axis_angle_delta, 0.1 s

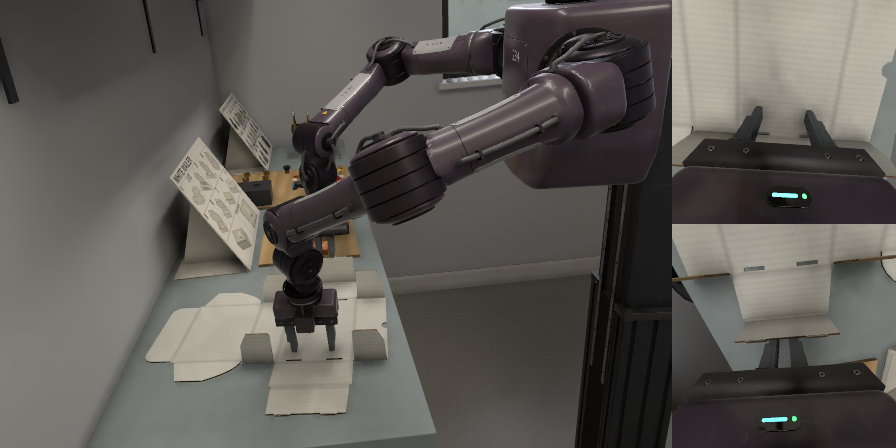R 496 -200 918, 0 0 -100, 100 -1 0, 14. L 504 77 877, 0 -24 -97, -100 1 0, 60. Base. Camera 357 944 1476, 9 -92 -38, -99 -6 -8

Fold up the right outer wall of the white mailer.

right position: 0.1 0.4 -2.1; rotation: 0.62 0.60 -0.50 0.1
left position: 0.0 0.1 -1.1; rotation: 0.71 0.04 0.70 0.1
base: 0.0 0.0 0.0
